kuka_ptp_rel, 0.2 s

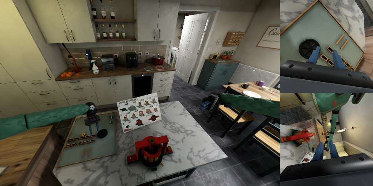R joints 85 79 -107 94 -6 97 -23, 591 -484 379, -40 91 0, 0 0 100, 20. L joints 71 52 -96 94 99 -86 -102, 677 316 103, -46 -9 -88, -56 80 21, 42. Torso joints 907. Base. Camera 152 -12 824, 82 -9 -56, -10 -99 0

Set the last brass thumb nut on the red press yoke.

R: PTP_REL {A1 0.05, A2 0.03, A3 0.02, A4 0.00, A5 0.02, A6 0.04, A7 0.06}
L: PTP_REL {A1 -1.04, A2 0.76, A3 0.37, A4 -5.52, A5 2.16, A6 -1.52, A7 -14.34}
SET_torso({t1 -0.9})
